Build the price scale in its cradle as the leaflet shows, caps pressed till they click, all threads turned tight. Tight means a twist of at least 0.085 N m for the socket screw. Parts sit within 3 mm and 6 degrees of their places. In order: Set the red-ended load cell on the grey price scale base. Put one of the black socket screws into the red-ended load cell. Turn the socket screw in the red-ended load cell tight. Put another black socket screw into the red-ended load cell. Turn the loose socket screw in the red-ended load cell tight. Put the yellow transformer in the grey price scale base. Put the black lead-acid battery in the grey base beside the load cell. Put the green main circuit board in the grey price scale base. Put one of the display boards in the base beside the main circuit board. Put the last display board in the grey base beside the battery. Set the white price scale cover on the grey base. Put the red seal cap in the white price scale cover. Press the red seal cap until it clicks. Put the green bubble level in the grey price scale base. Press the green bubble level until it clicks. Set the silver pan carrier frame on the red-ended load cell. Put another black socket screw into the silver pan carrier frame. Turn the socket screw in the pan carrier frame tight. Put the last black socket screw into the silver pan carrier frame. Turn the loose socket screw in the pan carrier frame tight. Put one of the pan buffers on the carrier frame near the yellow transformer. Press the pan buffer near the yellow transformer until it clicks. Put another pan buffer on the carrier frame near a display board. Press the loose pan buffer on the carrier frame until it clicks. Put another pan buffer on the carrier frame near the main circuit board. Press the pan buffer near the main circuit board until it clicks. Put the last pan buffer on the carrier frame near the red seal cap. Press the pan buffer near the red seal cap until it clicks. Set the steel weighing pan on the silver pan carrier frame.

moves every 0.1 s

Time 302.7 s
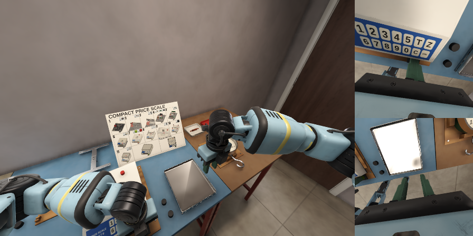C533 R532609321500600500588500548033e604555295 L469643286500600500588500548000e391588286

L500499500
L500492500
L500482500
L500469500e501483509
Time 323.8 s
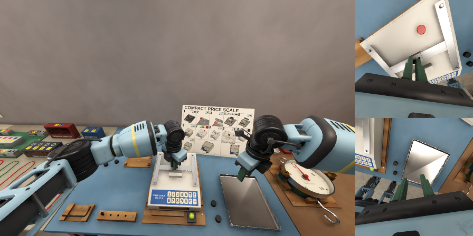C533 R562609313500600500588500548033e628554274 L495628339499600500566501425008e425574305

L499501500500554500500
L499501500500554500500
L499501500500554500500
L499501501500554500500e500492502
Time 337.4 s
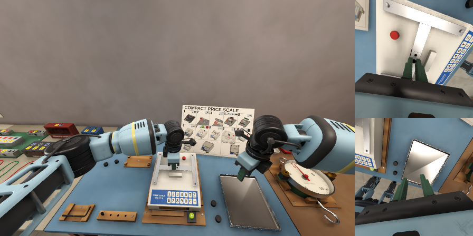C533 R562609313500600500588500548033e628554274 L494628339499600500491500400009e425571306

L500500500500557499500e499492502
L500500500500557500500
L500500500500556500500
L500500500500556500500
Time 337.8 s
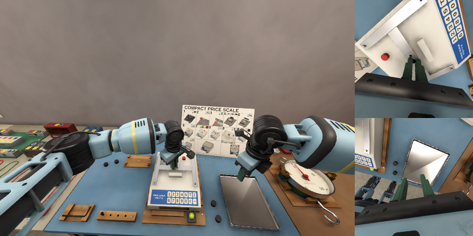C533 R562609313500600500588500548033e628554274 L494628339500600500420500440009e424568307

L500500500500556500500
L500500500500557500500e500493501
L500500500500557500500
L500500500500556500500
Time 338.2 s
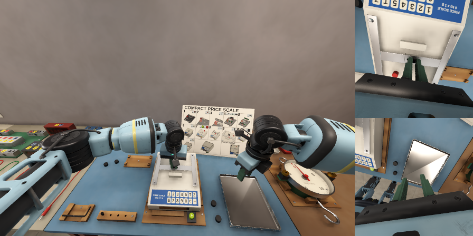C533 R562609313500600500588500548033e628554274 L495628339499600500402499520009e425566307

L500500500500556500500
L500500500500554499500
L500500500500539499500e500495501
L500500500500518500505
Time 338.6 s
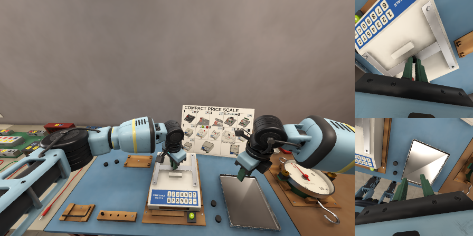C533 R562609313500600500588500548033e628554274 L495628339500600501435500576011e425565308

L500500500500485500500
L500500500500456500500
L499500501500443501500
L500500500500441501500e500503500
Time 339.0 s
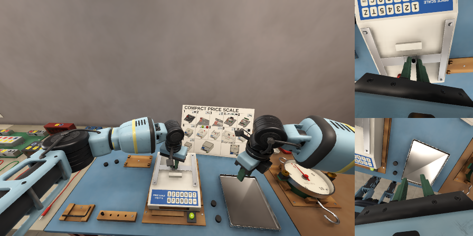C533 R562609313500600500588500548033e628554274 L494628339499600500403499523014e425566307

L500501500500442500500
L500500500500442500500
L500499500500442500500
L500500500500441500500e500502499
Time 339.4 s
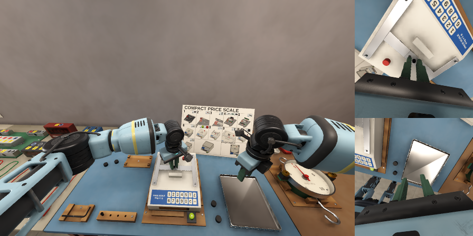C533 R562609313500600500588500548033e628554274 L495628339500600500420500441014e425568307

L500501500500442500500
L500500500500442501500
L500501499500441501500
L500499500500442500500
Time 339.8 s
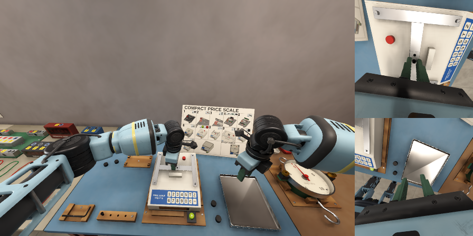C533 R562609313500600500588500548033e628554274 L494628339499600501494501400014e425570306

L500499500500441500500e500504499
L500500500500442500500
L500500500500442500500
L500501499500442500500
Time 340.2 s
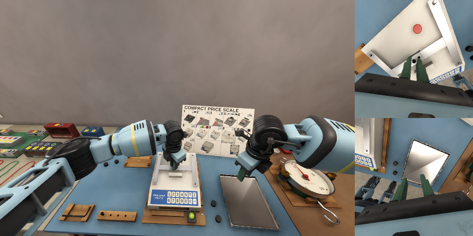C533 R562609313500600500588500548033e628554274 L494628339500600500573500432014e425573306

L500500500500442500500e501505498
L501500500500442500500
L501500500500442500500
L500501500499441500500
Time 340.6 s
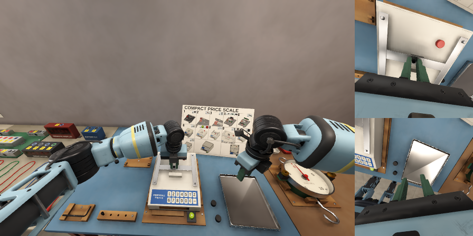C533 R562609313500600500588500548033e628554275 L495628339500600500600500500014e425576305

L500499501500441500500e501507499
L500500500500442500500
L500500500500441500500
L500500500500441500500e502508497
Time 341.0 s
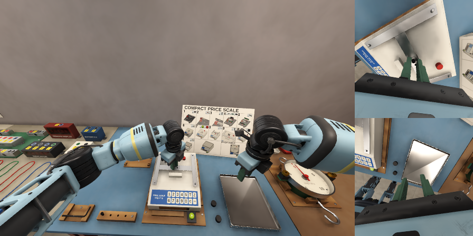C533 R562609313500600500588500548033e628554274 L495628339500600500555500584014e426580304

L500500500500441501500
L500500501500446500500
L500501500500466500500
hold
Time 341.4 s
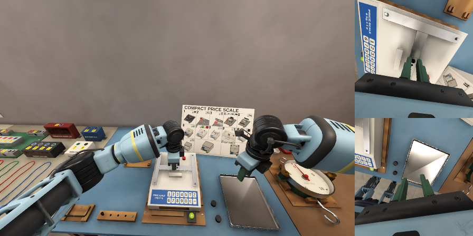C533 R562609313500600500588500548033e628554274 L495628339500600500495500600014e427584302

L500500500500498500500
L500500500
hold
L500500500500501500493
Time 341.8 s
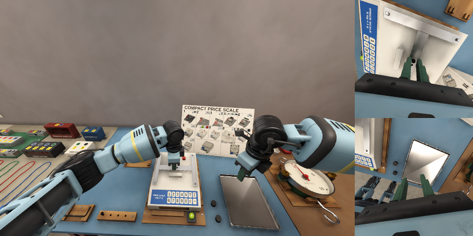C533 R562609313500600500588500548033e628554274 L495628339500600500495500600014e427584302

L500499500500506500500
L500499500500514500500
L500500501500531500500
L500500501500547500500e497489504
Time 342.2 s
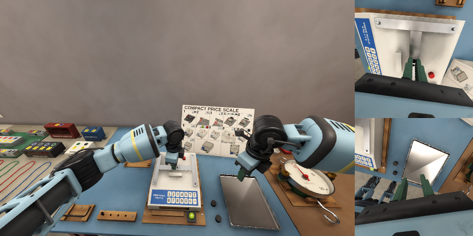C533 R562609313500600500588500548033e628554274 L495628339500600500528500596008e427583303

L500500501500555500497
L500500501500556500500
L500500501500557499500
L500500500500557499500e497489503
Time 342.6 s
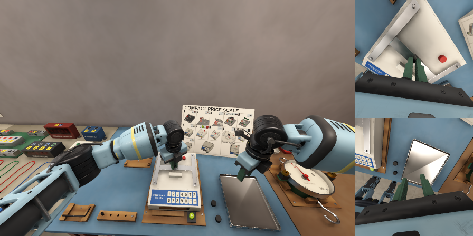C533 R562609313500600500588500548033e628554274 L495628339500600500590500544008e426579304

L500500500501557500500
L500500500501557500500
L500500500500556500500
L500500500500556500500
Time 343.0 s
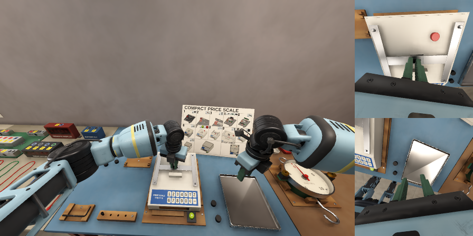C533 R562609313500600500588500548033e628554274 L494628339500600500592501461008e425575305

L500500500500556500500e499490503
L500500500500556500500
L500500500500556500500
L500500500500557500500
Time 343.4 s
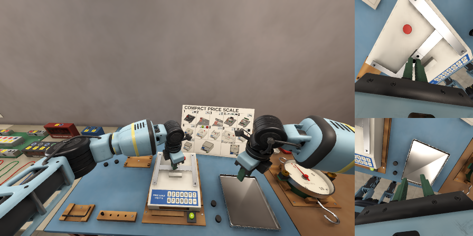C533 R562609313500600500588500548033e628554274 L494628339500600501532501405008e425572306

L500500500500556500500
L500500500500556500500e500492502
L500500500500556500500
L500500500499556500500
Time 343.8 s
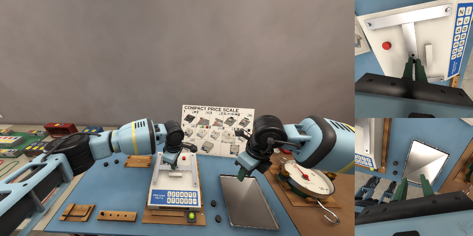C533 R562609313500600500588500548033e628554274 L494628339499600501460501408008e425569307

L500500500499556500500
L500500500500557500500e500493501
L500500500500557499500
L500500500500556499500
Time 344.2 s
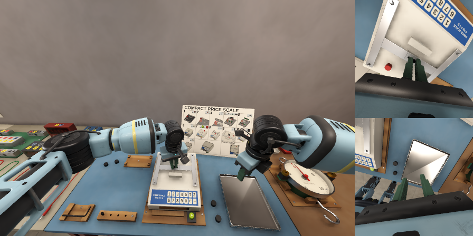C533 R562609313500600500588500548033e628554274 L494628339500600500402500478008e425567307

L500500500500556500500
L500500500500557500500
L500500500500557500500e500494501
L500500500500553499500
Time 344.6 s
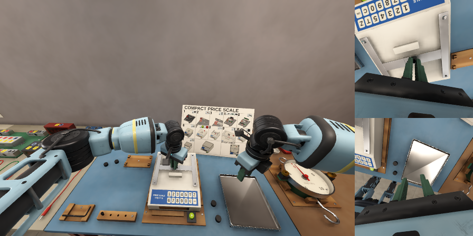C533 R562609313500600500588500548033e628554274 L495628339499600500419499558008e425565307

L500500500500539500500
L500500500500518500506
L500500500500485500500
L500500500500457500500e499501500
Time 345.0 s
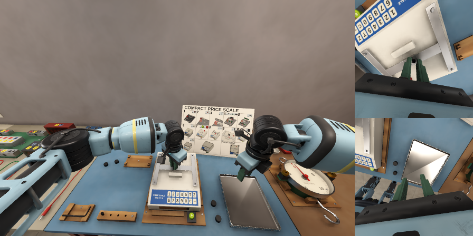C533 R562609313500600500588500548033e628554274 L495628339500600500422500563014e425565307

L500500500500444500500
L500500501500441500500
L500500500500441500500
L499501500500441501500e500503499
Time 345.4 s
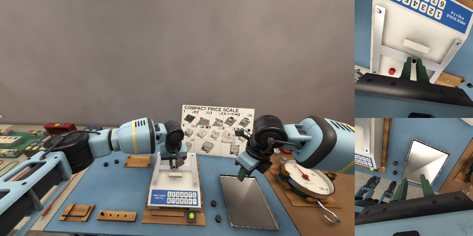C533 R562609313500600500588500548033e628554274 L495628339500600500402500481014e424567307

L499500500500442501500
L500500500500442500500
L500500499500441500500e500505499
L500500500500442500500
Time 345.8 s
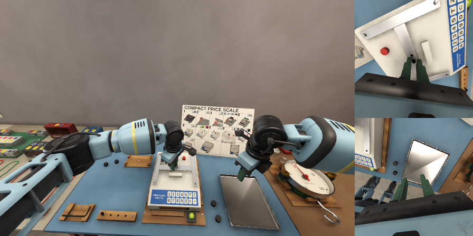C533 R562609313500600500588500548033e628554274 L494628339500600501452500412014e424569307

L500499500500441501500
L500501500500442501500e501505499
L501500500500442500500
L500500500500442500500
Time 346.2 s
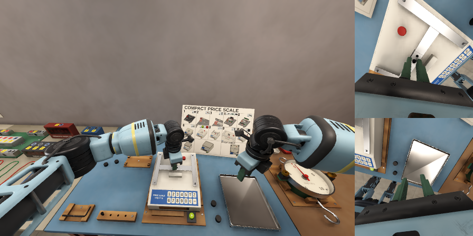C533 R562609313500600500588500548033e628554274 L494628339499600500527501404014e425571306

L500500500500442500500e500506499
L501500500500441500500
L500500499500442500500
L500500500500441500500e501506498
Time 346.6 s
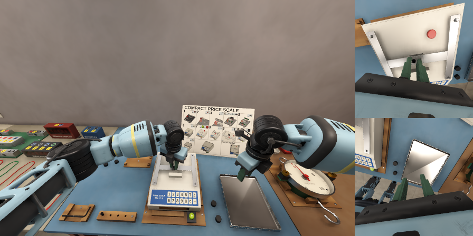C533 R562609313500600500588500548033e628554274 L494628338500600500595500469014e425574305

L500500500500442500500
L500500500500442500500
L500501500500442500500
L501500500500441500500e502508498
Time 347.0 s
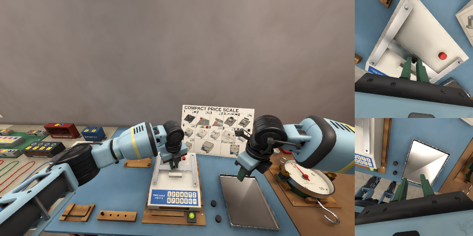C533 R562609313500600500588500548033e628554274 L495628339500600500585500553014e426578304

L500500500500441500500
L500500501500442500500
L500500500500441500500e503509497
L500500500500446500500
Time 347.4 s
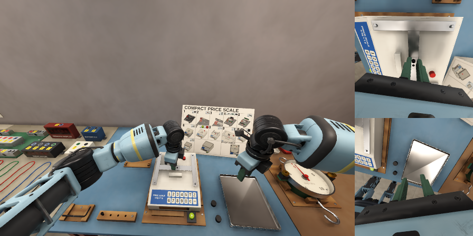C533 R562609313500600500588500548033e628554274 L495628339500600501515499599014e426582303

L500500500500467500500
L500500500500488500500
L500500500500498500500
hold
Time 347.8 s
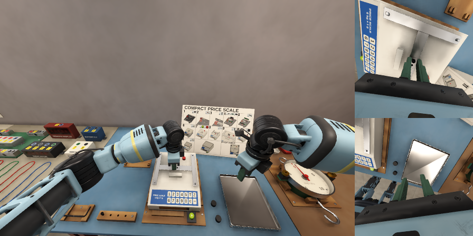C533 R562609313500600500588500548033e628554274 L494628339500600500495500600014e427584302

L500500500500501500493
L500500500500506500500
L500500500500514500500
L500500501500531500500
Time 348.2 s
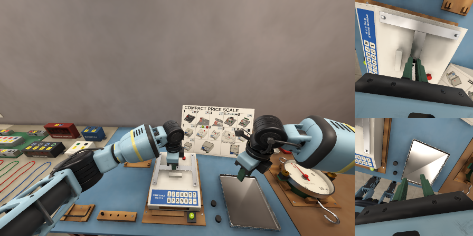C533 R562609313500600500588500548033e628554274 L495628339500600500511500599009e427583303

L500500501500547500500
L500500501500554500497e497488504
L500500501500556500500
L500500501500557500500
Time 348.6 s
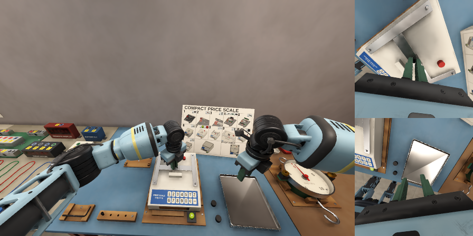C533 R562609313500600500588500548033e628554274 L495628339500600500579500561008e426579304

L500500501500557500500
L500500501501556499500e497490503
L500500501500555499500
L500500501500556500500
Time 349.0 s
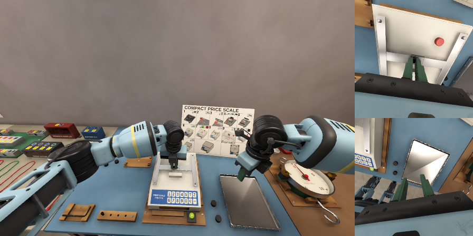C533 R562609313500600500588500548033e628554275 L495628339500600500600500492008e425575305

L500500501500556500500
L500500501501557499500e498491502
L500500501501556499500
L500500501500556500500
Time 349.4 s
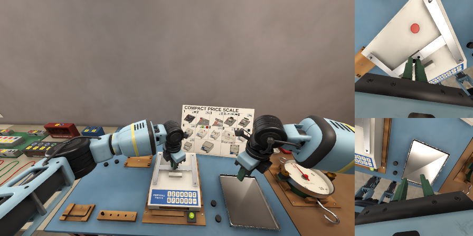C533 R562609313500600500588500548033e628554275 L494628339500600500560500420008e425572306

L500500501500556500500
L500500500500557500500e499492502
L500500500500556500500
L500500500500557500500
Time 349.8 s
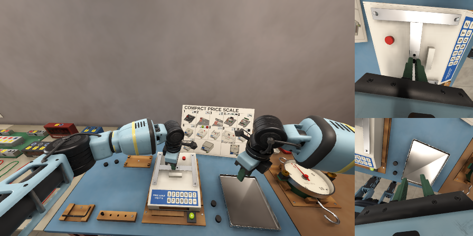C533 R562609313500600500588500548033e628554274 L494628339499600500470500405008e425569307

L500500500500556499500
L500500500500556499500e499493501
L500500500500557500500
L500500500500556500500
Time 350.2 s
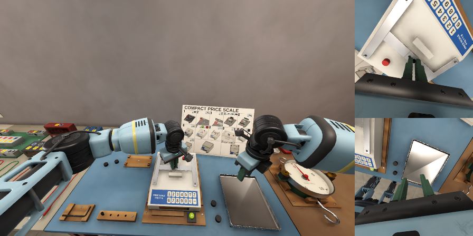C533 R562609313500600500588500548033e628554274 L494628339499600500409500458008e425567307

L500500500500557500500
L500500500500557499500
L500500500500556499500e499494501
L500500500500556500500
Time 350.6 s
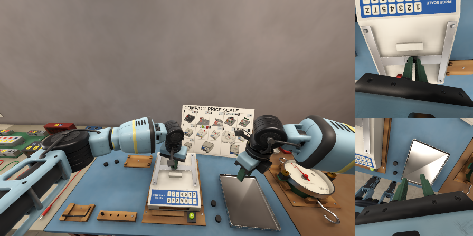C533 R562609313500600500588500548033e628554274 L495628339500600500408500540009e425566307

L500500500500554500500
L500500500500539500504
L500500500500518499510
L500500500500488500505
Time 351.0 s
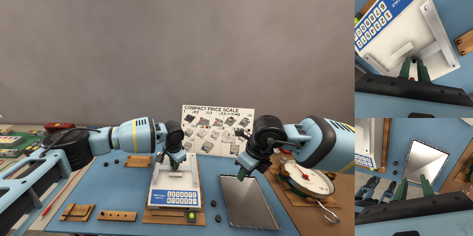C533 R562609313500600500588500548033e628554274 L495628339500600500434500575019e425565308

L499500500500462500500e499499500
L500499500500450500500
L500499500500448500500
L500500500500448501500
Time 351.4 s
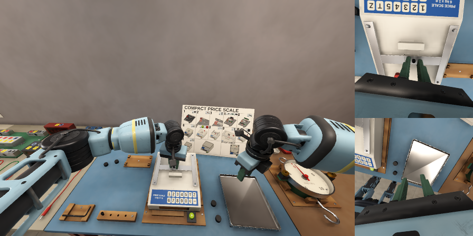C533 R562609313500600500588500548033e628554274 L494628339500600500401500512013e425566307

L500501500500451501500
L500500500500465500500
L500500500500483500486
L500500500500511500500e500495501
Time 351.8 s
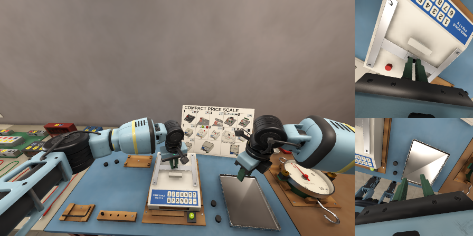C533 R562609313500600500588500548033e628554274 L494628339500600500404500472009e425567307

L500501500500536500500
L500501500500548500500
L500500500500546500500
L500500500500529500500
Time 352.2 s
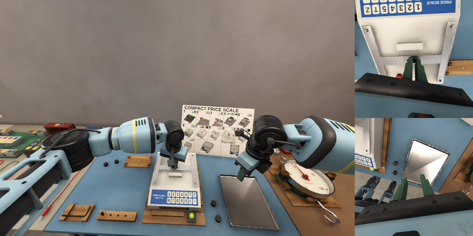C533 R562609313500600500588500548033e628554274 L495628339500600500406499534008e425566307

L500500500500511500500
hold
hold
L500500500500515500500
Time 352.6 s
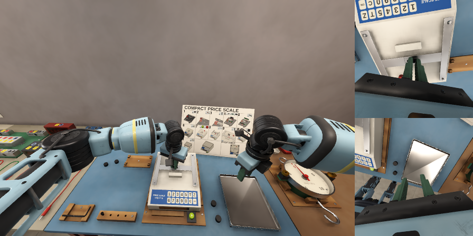C533 R562609313500600500588500548033e628554274 L495628339500600500409499541008e425565307

L500500500500529500500
L500500500500534500500e500495501
L500500500500532500500
L500500500500521500500
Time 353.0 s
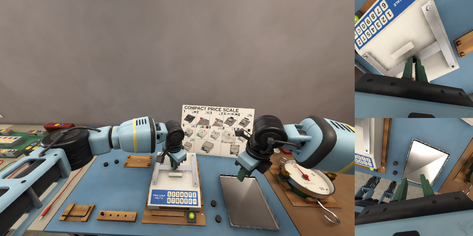C533 R562609313500600500588500548033e628554274 L495628339499600501437499577008e425564308

L500500500500508500500
hold
hold
L500500500500500500510
L500500500500500500505
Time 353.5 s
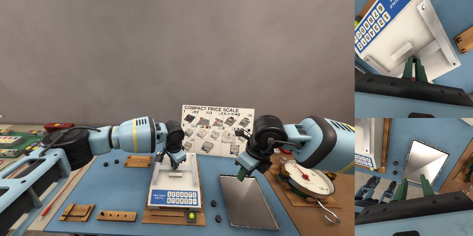C533 R562609313500600500588500548033e628554274 L495628339499600501439499579010e425564308

hold
hold
L499496500
L499489500
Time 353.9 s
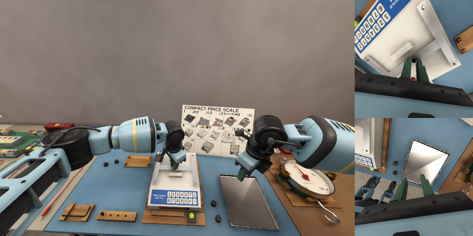C533 R562609313500600500588500548033e628554274 L495627339499600501439499579013e425564308

L495483497500497500500
L487482491500491500500
L475487485500484500506
L464497479500478500500
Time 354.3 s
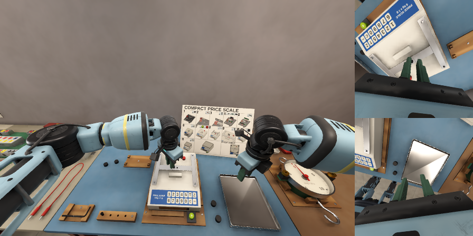C533 R562609313500600500588500548033e628554274 L489620335499600501429499571020e417561307

L457505474499473500500e454500485
L455507472499471500500
L455506472500471500500
L454507472499471500500
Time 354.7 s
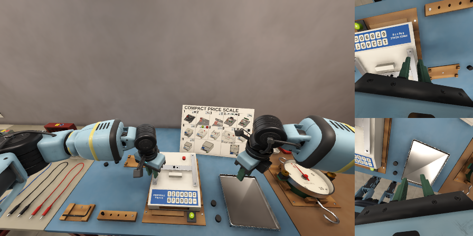C533 R562609313500600500588500548033e628554275 L470623324500600501407500536019e397562299

L455506473499471500500
L455507472500471501500
L455507472500471501500
L455506472499471500500
